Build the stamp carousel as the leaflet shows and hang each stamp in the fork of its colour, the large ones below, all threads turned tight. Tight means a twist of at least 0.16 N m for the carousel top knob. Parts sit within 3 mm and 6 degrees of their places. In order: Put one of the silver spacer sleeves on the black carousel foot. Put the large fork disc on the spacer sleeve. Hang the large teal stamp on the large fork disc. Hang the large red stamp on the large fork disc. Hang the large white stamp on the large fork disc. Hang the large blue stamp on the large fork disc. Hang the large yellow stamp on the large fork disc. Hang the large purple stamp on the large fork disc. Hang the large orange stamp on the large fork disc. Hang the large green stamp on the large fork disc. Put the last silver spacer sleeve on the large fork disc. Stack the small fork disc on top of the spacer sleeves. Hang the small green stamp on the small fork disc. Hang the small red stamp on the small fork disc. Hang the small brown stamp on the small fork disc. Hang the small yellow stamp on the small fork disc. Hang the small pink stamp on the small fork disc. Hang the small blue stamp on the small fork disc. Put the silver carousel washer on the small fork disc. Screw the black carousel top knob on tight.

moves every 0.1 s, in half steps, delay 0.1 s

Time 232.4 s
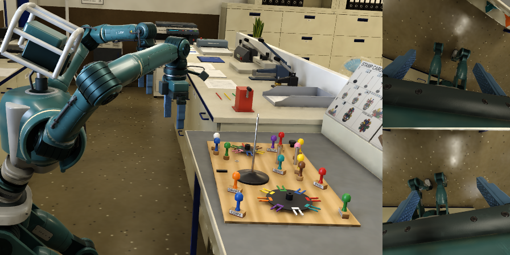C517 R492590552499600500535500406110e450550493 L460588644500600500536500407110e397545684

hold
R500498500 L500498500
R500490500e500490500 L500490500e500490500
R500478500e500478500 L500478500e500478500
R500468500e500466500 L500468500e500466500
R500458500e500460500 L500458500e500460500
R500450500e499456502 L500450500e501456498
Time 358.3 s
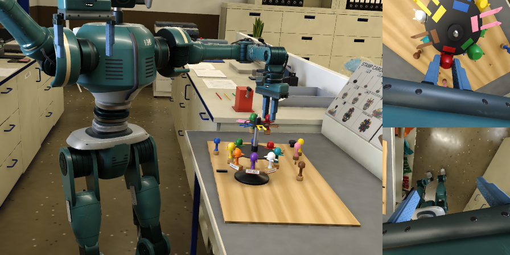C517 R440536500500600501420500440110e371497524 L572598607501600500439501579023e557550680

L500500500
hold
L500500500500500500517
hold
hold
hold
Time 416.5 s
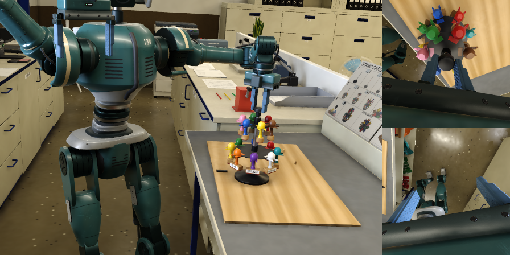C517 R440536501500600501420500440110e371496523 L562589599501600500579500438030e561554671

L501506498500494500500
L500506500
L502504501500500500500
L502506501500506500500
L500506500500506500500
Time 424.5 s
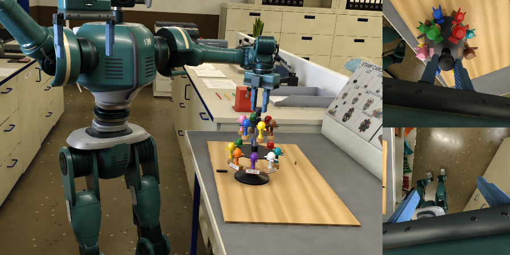C517 R440536500500600501420500440110e371496523 L562589599501600501580499440030e561554671

hold
L497506501500498500500
L499506502499494502500
hold
L501506503500500500500
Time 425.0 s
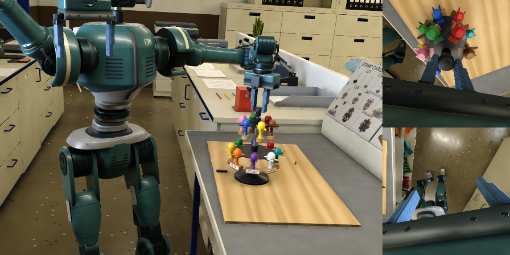C517 R440536500500600501420500440110e371496523 L562589599501600500580499440030e561554671

L501506503500506500500
hold
hold
L501506503502526501500
L501506503502558501500
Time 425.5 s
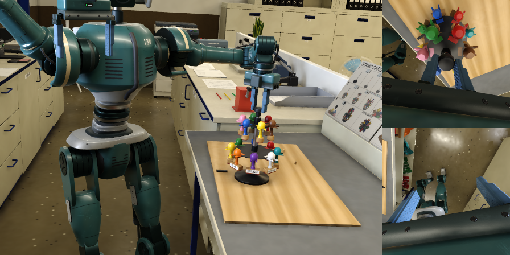C517 R440536500500600501420500440110e371496523 L562589599501600500578499438030e561554671

L501506503500586500500
L501506503500604500500
L501506503502612501500
L501506503502612501500
L501506503502612501500
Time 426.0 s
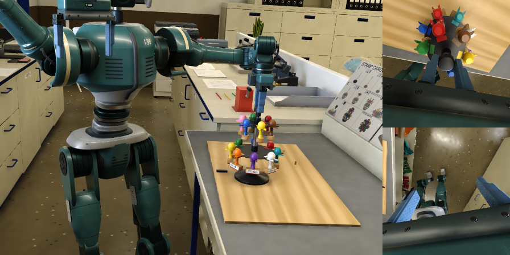C517 R440536500500600501420500440110e371496523 L562589599501600500503500400030e561555671

L501506503502612501500
L501506503502612501500
L501506503502612501500
L499506502502614501500e501496498
L499506502502614501500
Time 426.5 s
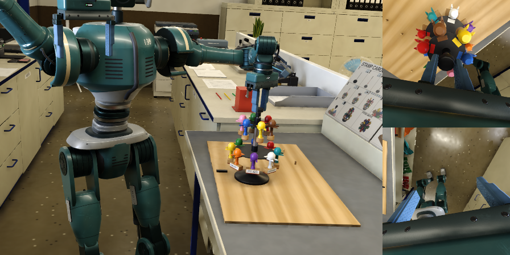C517 R440536500500600501420500440110e371496523 L562589599500600500417500445030e561555671

L500506504502614501500
L500506504502612501500
L500506504502612501500
L500506504502612501500
L500506504502612501500
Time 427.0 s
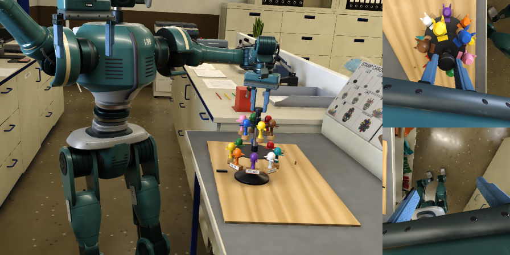C517 R440536500500600501420500440110e371496523 L562589599500600500406500533030e561555671

L500506504502614501500
L500506504502614501500
L500506504502612501500e500496500
L500506504502612501500
L500506504500614500500
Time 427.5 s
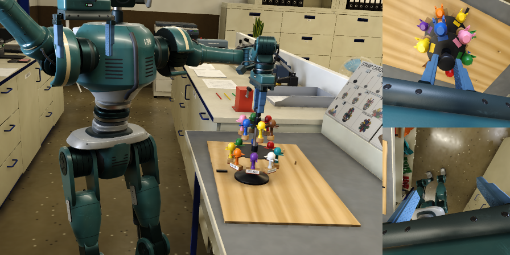C517 R440536500500600501420500440110e371496523 L562589599500600501489499599030e561555670

L500506504500614500500
L501506503502612501500
L503506504502612501500
L503506504500610500500
L503506504500596500500
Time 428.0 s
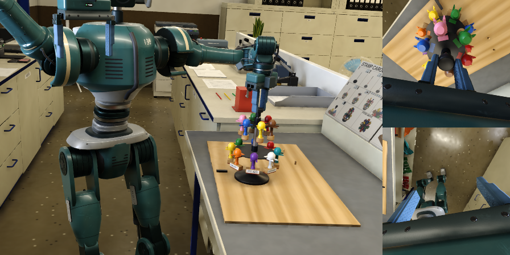C517 R440536500500600501420500440110e371496523 L562589599501600501579499561030e561555671

L501506503502578501500
L501506503502546501500
L501506503502518501511
hold
hold
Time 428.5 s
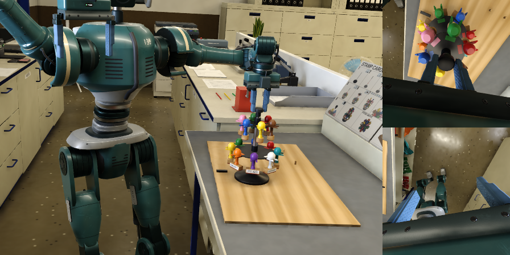C517 R440536500500600501420500440110e371496523 L562590599501600501598499518035e561556671

hold
L500500500500494500500
L500500500500470500500
L500500500501442498500e501490503
L500500500501416498500
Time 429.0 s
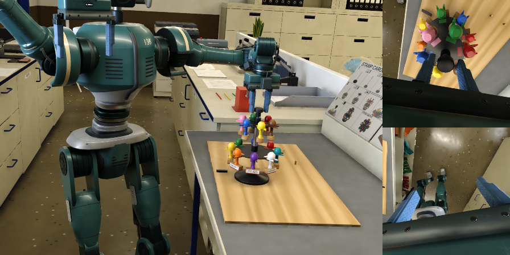C517 R440536500500600501420500440110e371496524 L562590600501600501594499533041e561556671

L500498500498400499500
L500500500500392500500
L500500500500390500500
L500500500500390500500
L498500499501390498500
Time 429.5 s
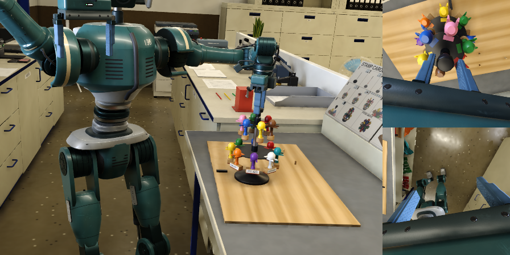C517 R440536500500600501420500440110e371497524 L562590600501600501530499595041e561555671

L498500499501392498500
L500500500500392500500
L500500500500390500500
L500502500500390500500
L501502498500392500500
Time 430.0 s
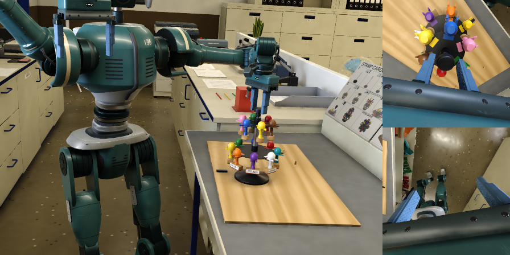C517 R440536500500600501420500440110e371497524 L562590600500600501435499576041e561555671

L500500500500390500500
L500500500501390498500
L500500500501392498500
L501500498500392500500
L500500500500390500500e499492506
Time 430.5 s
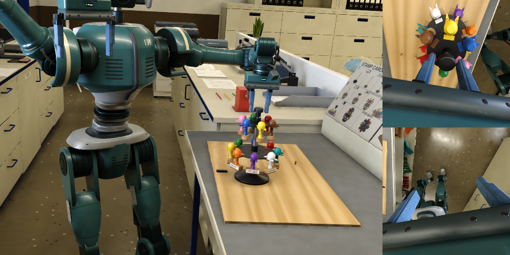C517 R440536500500600501420500440110e371497524 L562590599500600501400501496041e561556671

L500500500500390500500
L500500500500390500500
L500500500500390500500
L502500501501390498500
L502500501501392498500
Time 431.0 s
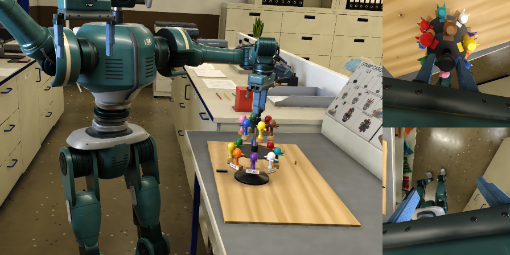C517 R440536500500600501420500440110e371497524 L562590599500600501450500413041e561555671

L500500500498392499500
L500500500498390499500
L499500502500390500500
L499500502500390500500
L500500500500394500500
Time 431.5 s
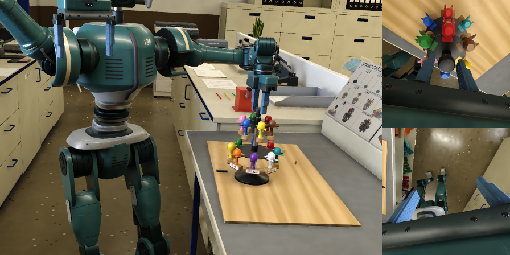C517 R440536500500600501420500440110e371497524 L562590600501600500555500416041e561555671

L500500500500406500500
L500500500500424500500
L500500500500456500500
hold
hold
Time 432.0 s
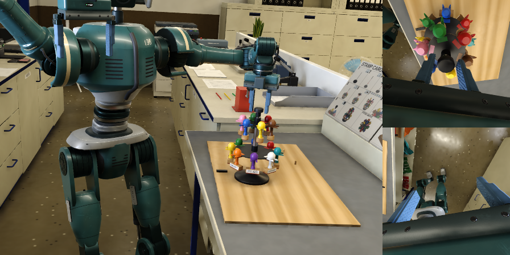C517 R440536500500600501420500440110e371497524 L562590600501600501594499467041e561555671

hold
L499496497
L499494497500500500460
hold
hold
hold
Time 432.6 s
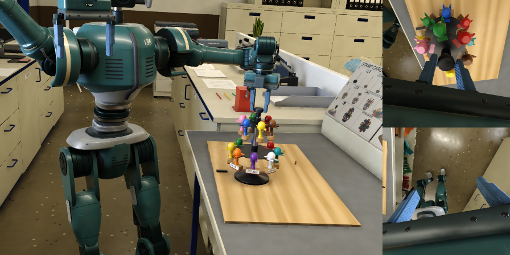C517 R440536500500600501420500440110e371497524 L562589599501600501594499467031e561555671

L500500500500506500500
L500500500500530500500e500494500
L500500500500558500500
L500500500500584500500
L500500500500600500500
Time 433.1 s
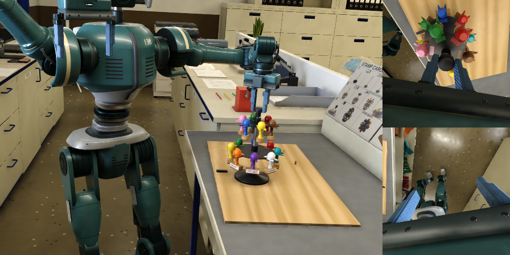C517 R440536500500600501420500440110e371496524 L562589599501600501588500453029e561555671

L500500500500608500500
L498500499502610501500
L498500499502610501500
L497500501500610500500
L499500502502610501500
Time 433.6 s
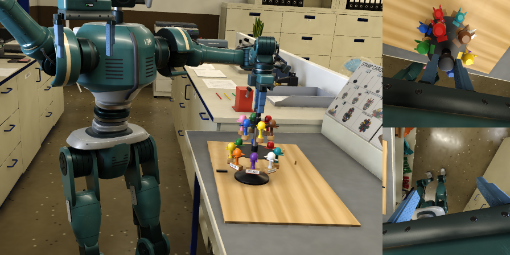C517 R440536500500600501420500440110e371497524 L562589599501600500505500400029e561555671

L499500502502610501500e501492498
L499500502502610501500
L499500502502610501500
L499500502502610501500
L499500502502610501500
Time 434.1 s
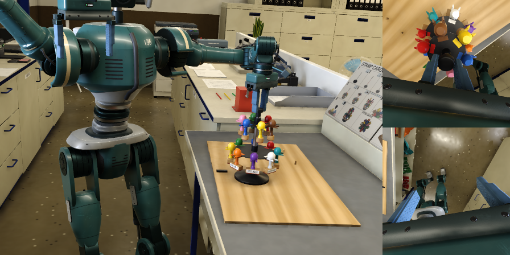C517 R440536500500600501420500440110e371497524 L562589599501600500418501443029e561555671

L499500502500610500500
L499500502500610500500
L501500503501610498500
L501500503503610499500
L501500503503610499500
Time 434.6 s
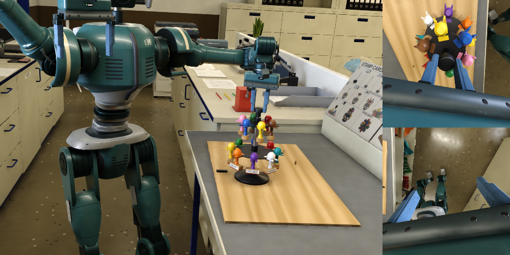C517 R440536500500600501420500440110e371497524 L562589599501600500408501539029e561555671

L501500503500610500500
L501500503500610500500
L502500501500608500500e500492500
L502500501500608500500
L502500501500610500500
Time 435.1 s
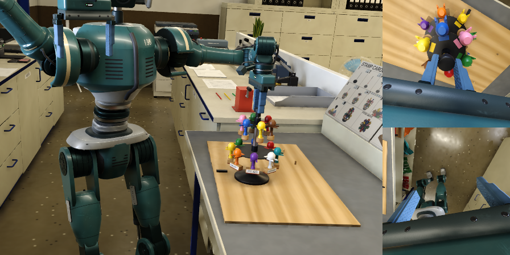C517 R440536500500600501420500440110e371497524 L562590599501600501484500599029e561555671

L502500501501610498500
L502500501500610500500
L502500501500610500500
L502500501500608500500
L501500498500594500500
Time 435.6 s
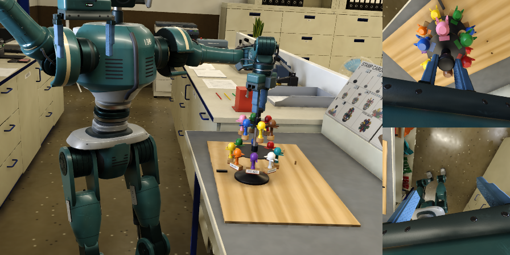C517 R440536500500600501420500440110e371497524 L562590599501600501575499567029e561555671

L501500498500576500500
L500500500500544500500
L500500500500516500512
hold
hold
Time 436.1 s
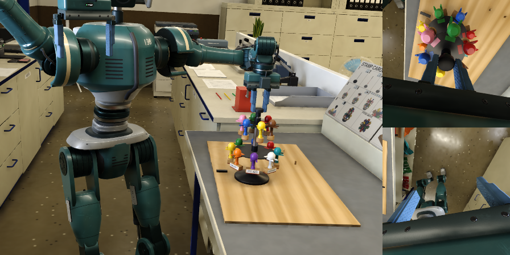C517 R440536500500600501420500440110e371497524 L562590599501600501599499517030e561556671

hold
L500500500500494500500
L500500500500470500500
L500500500500442500500
L500500500500416500500
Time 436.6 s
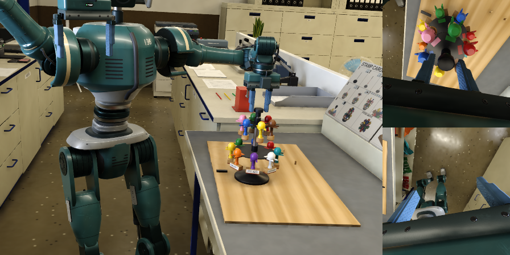C517 R440536500500600501420500440110e371497524 L562590599501600501597499526041e561556671

L500500500501400498500
L500502500501392498500e501492498
L500502500500390500500
L500498500498390499500
L500500500498390499500
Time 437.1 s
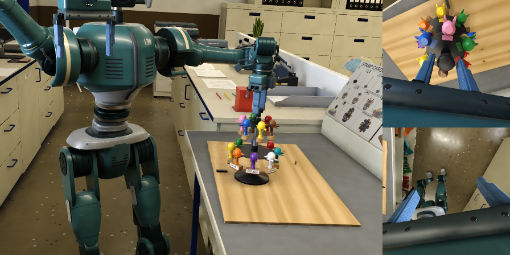C517 R440536500500600501420500440110e371496524 L562590599501600501540499591041e561555671

L500500500500392500500
L500500500500392500500
L500500500500390500500
L500500500500390500500
L500500500500390500500
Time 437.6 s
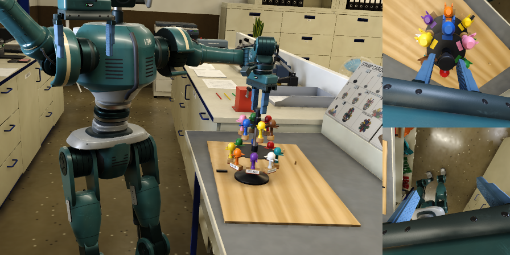C517 R440536500500600501420500440110e371496523 L562590599501600501444500583041e561555671

L500500500500390500500
L500500500500392500500
L500500500500392500500
L500500500500390500500
L500500500500390500500
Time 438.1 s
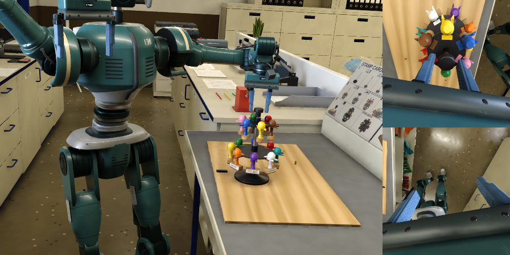C517 R440536500500600501420500440110e371496523 L562590599501600501400501508041e561556671

L500500500500390500500e500494500
L500500500500390500500
L500500500498390499500
L500500500500392500500
L500500500500392500500
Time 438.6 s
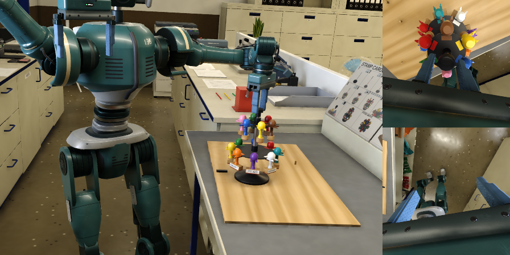C517 R440536500500600501420500440110e371496523 L562590599501600501449501414041e561555671

L500500500500390500500
L500500500500390500500
L500500500500390500500
L500500500501390498500
L500500500501394498500
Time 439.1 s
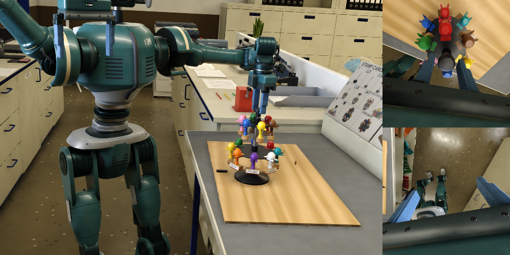C517 R440536500500600501420500440110e371496523 L562590599500600501545500411041e561555671

L498500499498406499500e499492506
L500500500498426499500
L500498500500456500500
hold
hold
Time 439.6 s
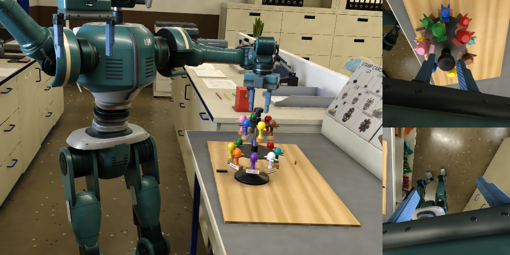C517 R440536500500600501420500440110e371497524 L562590599501600501594499465041e561555671

hold
hold
L500500500500500500460
hold
hold
hold
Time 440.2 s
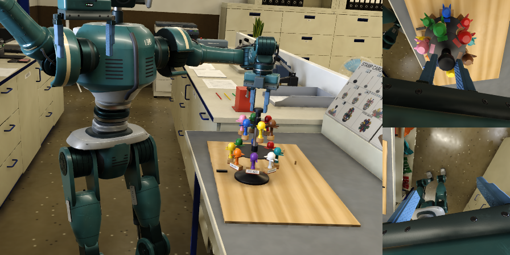C517 R440536500500600501420500440110e371497524 L562590599501600501594499466031e561555671

L500500500500506500500
L500500500500530500500
L500500500500558500500
L500500500500584500500
L500500500500600500500
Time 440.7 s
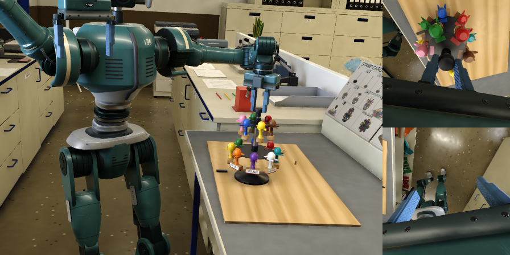C517 R440536500500600501420500440110e371497524 L562590599501600501584500446030e561555671

L500500500500608500500
L500500500500610500500
L500500500500610500500
L500500500500608500500
L499500502502610501500
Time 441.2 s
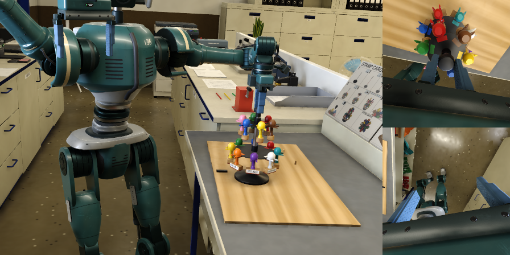C517 R440536500500600501420500440110e371497524 L562590599501600500504500400030e561555671

L499500502502610501500
L499500502502610501500e500494504
L499500502502610501500
L499500502502610501500
L499500502502610501500
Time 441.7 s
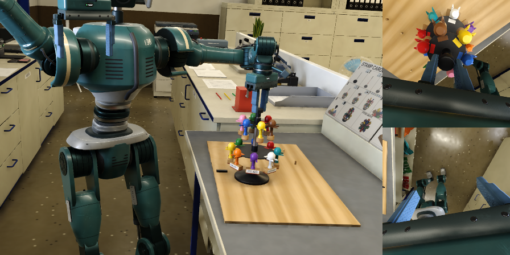C517 R440536500500600501420500440110e371497524 L562590599501600500418501443030e561555671

L499500502500610500500
L499500502500610500500
L499500502502610501500
L499500502502608501500
L499500502500608500500
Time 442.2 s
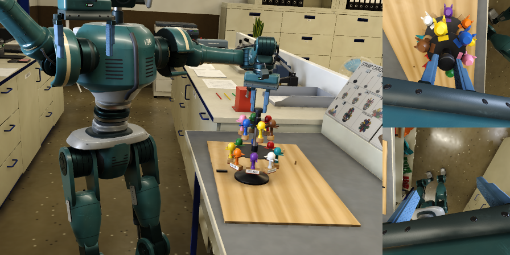C517 R440536500500600501420500440110e371497524 L562590599501600500408500540030e561555671

L499500502500610500500
L500500500501610498500
L500500500500610500500e500494500
L500500500500610500500
L500500500500610500500
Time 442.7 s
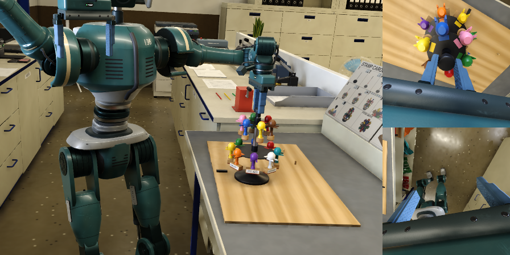C517 R440536500500600501420500440110e371496524 L562590599501600500484500599030e561555671

L500500500500610500500
L500500500500610500500
L500500500500610500500
L500500500500608500500
L500500500500594500500
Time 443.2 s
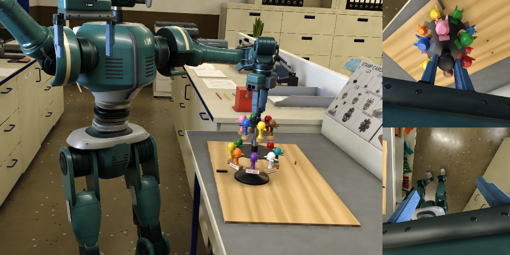C517 R440536500500600501420500440110e371496523 L562590599501600500575499566030e561555671

L500500500500576500500
L500500500500544500500
L500500500500516500511
hold
hold
